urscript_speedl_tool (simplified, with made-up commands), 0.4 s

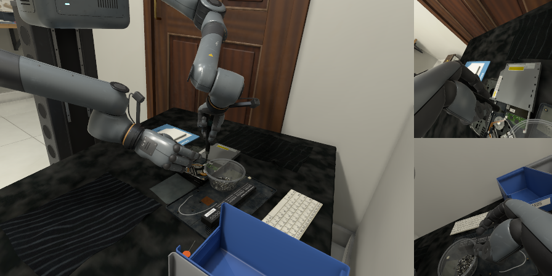R -16 323 556, 72 50 48, 56 -1 -83, 8, tips 16 29 123, 25 64 125, 6 44 75, -13 40 67. L 34 339 714, -8 100 2, 27 4 -96, 7, tips 16 -34 123, 24 -57 124, 6 -59 124, -14 -43 56. Base. Camera 960, 3 44 90, 100 -7 0

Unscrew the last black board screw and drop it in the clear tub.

right: speedl(in_tool([0.000, 0.000, 0.000, 0.00, 0.00, 0.00]), a=5)
right: rq_move(234)
right: set_thumb([0.000, 0.000, 0.000])
right: set_index([0.000, 0.000, 0.000])
right: set_middle([0.000, 0.000, 0.000])
right: set_ring([0.000, 0.000, 0.000])
left: speedl(in_tool([0.000, 0.000, 0.003, 0.00, 0.00, 0.00]), a=5)
left: rq_move(255)
left: set_thumb([0.000, 0.000, 0.000])
left: set_index([0.000, 0.000, 0.000])
left: set_middle([0.000, 0.000, 0.000])
left: set_ring([0.000, 0.000, 0.000])
set_base([0.000, 0.000, 0.000])
